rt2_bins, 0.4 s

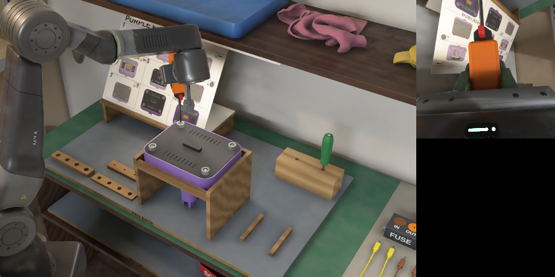R 508 -361 1157, 80 22 -56, -27 96 0, 42. Camera -757 -458 1908, 79 1 -61, 1 -100 -1

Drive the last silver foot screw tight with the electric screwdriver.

0 128 128 128 128 128 128 182
